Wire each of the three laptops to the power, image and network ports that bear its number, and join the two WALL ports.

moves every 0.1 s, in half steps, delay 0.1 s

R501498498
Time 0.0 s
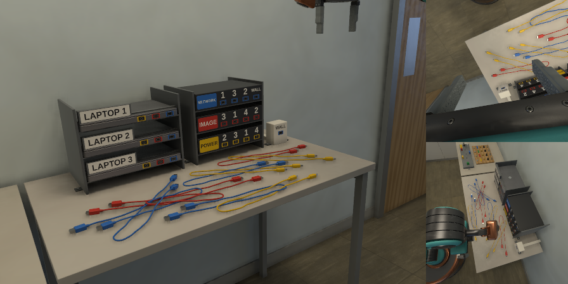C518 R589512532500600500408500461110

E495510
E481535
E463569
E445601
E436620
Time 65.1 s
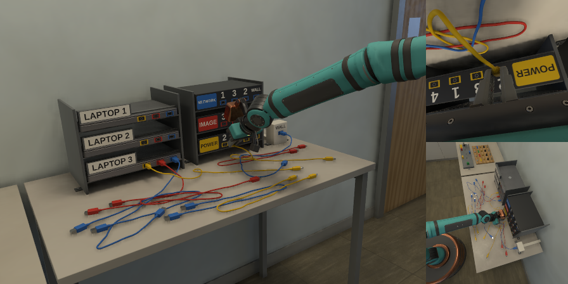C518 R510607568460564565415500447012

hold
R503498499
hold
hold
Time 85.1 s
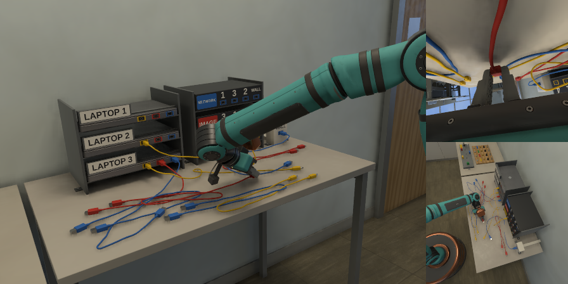C518 R526616522555564553431500572016

R501472499
hold
hold
hold
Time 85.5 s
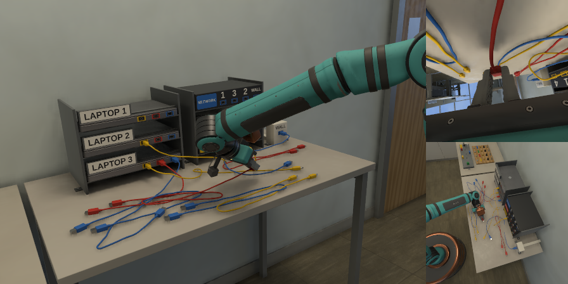C518 R526611522555564553431500572016

R503480503501494501500
R502462510501486501500
R498436528501466501500
R491420548500446500500
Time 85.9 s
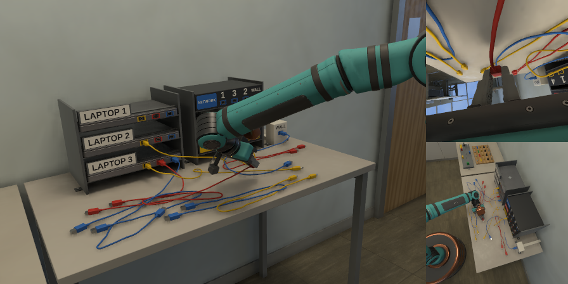C518 R526608522553564555428500569016

R484412574500426500500
R480410592503412500500
R476418605503406501500
R472426609503402501500
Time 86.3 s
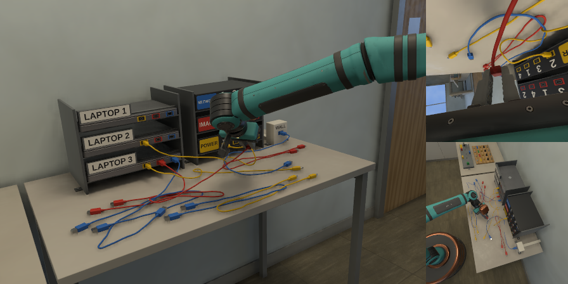C518 R523595534529564571407501537016

R468438609503404501500
R467448608502406502500
R465462604502412502500
R464474597502420502500
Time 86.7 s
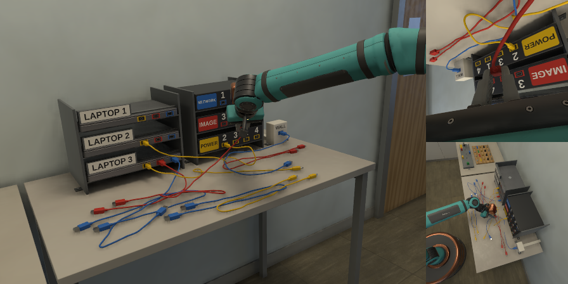C518 R518586551490565576401501486016

R466488585502436502500
R468500572503450503500
R474508556503468503500
R481514542503480504500
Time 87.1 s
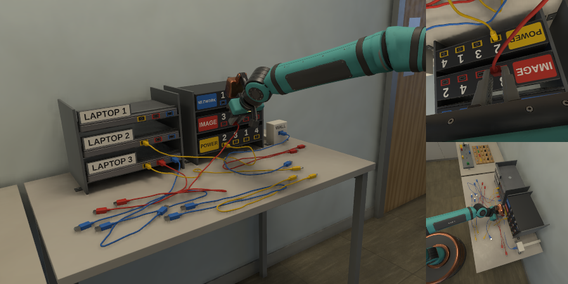C518 R512585565464564568412501453016

R488510525
hold
R501498503500500500500
R503498499
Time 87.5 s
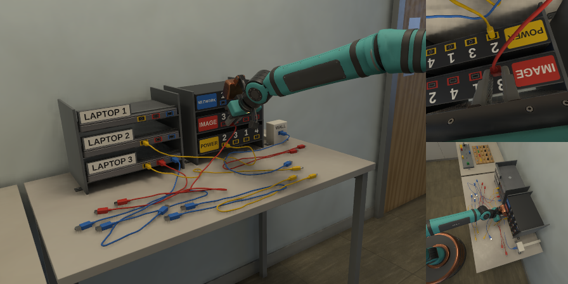C518 R510587569459563566415500447016

hold
hold
R498504503497500498500
R495510509493500496500
R492510514
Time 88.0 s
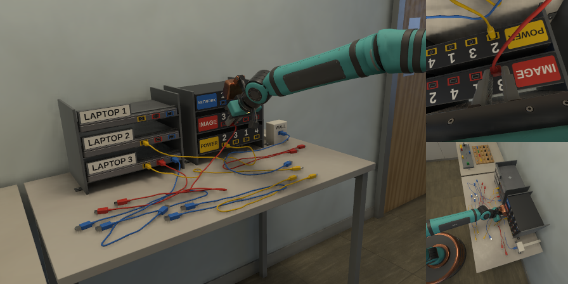C518 R510587569460564566415500448016

R492506516
R493500515
R492496516
R491496518
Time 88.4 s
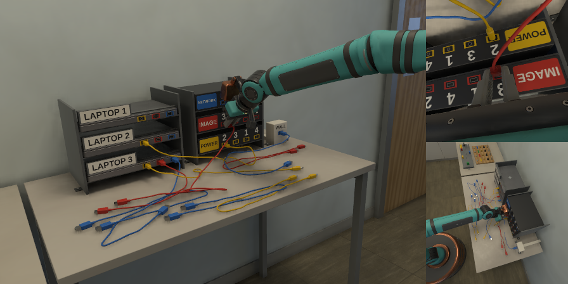C518 R508589571461566564415500448016

R491496518
R490498520
R488498523
R487498520
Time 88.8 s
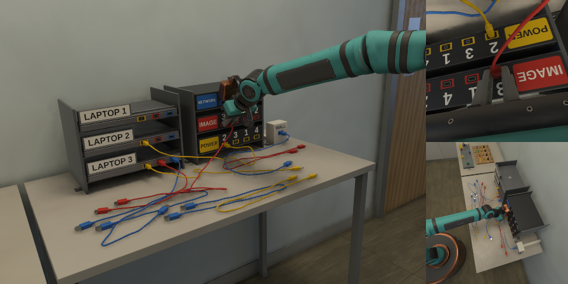C518 R507588573461567563415500448016

R491498515
R495498509
R501498503
R503498499
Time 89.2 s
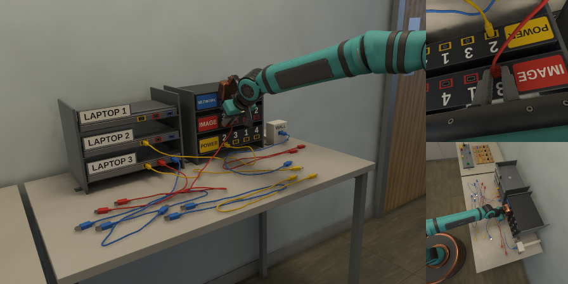C518 R507588574462568563415500448016

R504498498
hold
hold
R503498499500500500512
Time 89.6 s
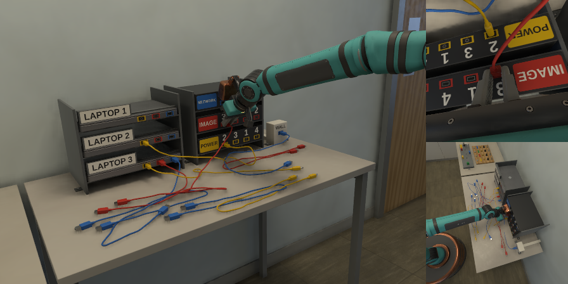C518 R507589574461566564415500448016

hold
hold
hold
R503494495
